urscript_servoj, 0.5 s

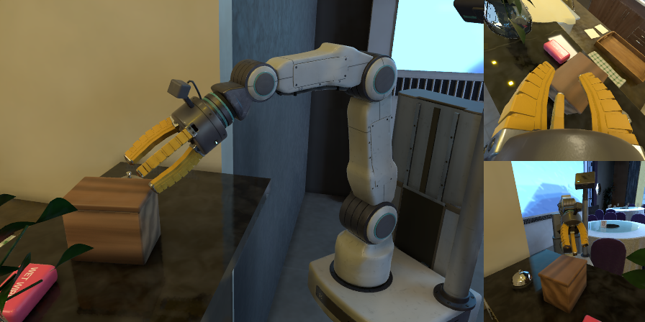R joints 1 3 91 28 150, 584 -7 151, 85 -1 -53, 25 -87 43, 48. Torso joints 391. Camera 756 613 427, -46 -80 -38, -87 50 0
servoj([0.0158, 0.0521, 1.5879, 0.4893, 2.6116])
rq_move(134)
set_torso([0.391])

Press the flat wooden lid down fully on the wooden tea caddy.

servoj([0.0835, 0.2141, 1.3405, 0.5745, 2.6184])
rq_move(137)
